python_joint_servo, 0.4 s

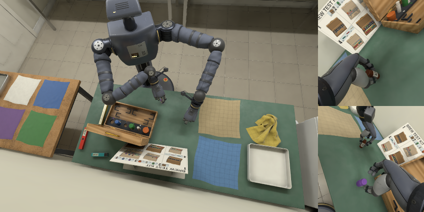R joints 73 8 -84 119 38 -103 89, 408 77 898, 0 0 -100, 98 19 0, 37, tips 15 21 125, 23 73 126, 7 73 125, -10 40 65, -21 39 59. L joints 96 50 -116 91 99 -31 -8, 595 211 843, 0 0 -100, -72 70 0, 16, tips 14 -29 125, 23 -59 126, 6 -62 125, -10 -43 56, -22 -42 50. Torso joints 635. Base. Camera 887 46 1960, -36 0 -93, 24 97 -10
right.servo_j([1.268, 0.145, -1.471, 2.074, 0.670, -1.802, 1.557])
right.gripper.move(0.037)
right.move_thumb(0.015, 0.021, 0.125)
right.move_index(0.023, 0.073, 0.126)
right.move_middle(0.007, 0.073, 0.125)
right.move_ring(-0.010, 0.040, 0.065)
right.move_little(-0.021, 0.039, 0.059)
left.servo_j([1.681, 0.867, -2.032, 1.594, 1.727, -0.547, -0.135])
left.gripper.move(0.016)
left.move_thumb(0.014, -0.029, 0.125)
left.move_index(0.023, -0.059, 0.126)
left.move_middle(0.006, -0.062, 0.125)
left.move_ring(-0.010, -0.043, 0.056)
left.move_little(-0.022, -0.042, 0.050)
torso.move(0.635)
base.move(0.000, 0.000, 0.000)

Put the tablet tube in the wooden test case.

right.servo_j([1.252, 0.147, -1.486, 2.068, 0.648, -1.787, 1.559])
right.gripper.move(0.046)
right.move_thumb(0.015, 0.016, 0.125)
right.move_index(0.023, 0.078, 0.126)
right.move_middle(0.007, 0.077, 0.125)
right.move_ring(-0.010, 0.040, 0.066)
left.servo_j([1.680, 0.867, -2.032, 1.593, 1.728, -0.547, -0.135])
left.gripper.move(0.001)
left.move_thumb(0.016, -0.043, 0.121)
left.move_index(0.021, -0.049, 0.122)
left.move_middle(0.006, -0.057, 0.123)
left.move_little(-0.021, -0.042, 0.050)
